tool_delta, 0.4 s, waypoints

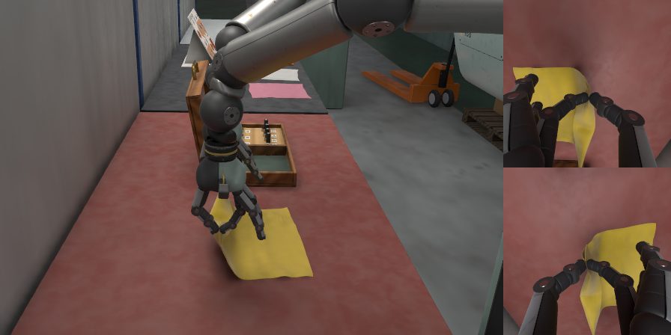R -58 497 1113, 0 100 0, 100 0 3, 0, tips 0 -9 144, 23 77 145, 0 6 145, -23 89 140. L -48 497 862, -1 100 -1, -100 -1 -4, 0, tips 0 12 143, 23 -77 145, 0 -5 144, -23 -77 145. Base. Camera 611, 1 40 92, 100 -2 0

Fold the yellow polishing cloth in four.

R504565500500500492500t500521489i500500500m500468479r500501499 L495429498500500492500t500481490i500499500m500528483r500499500 B500500500
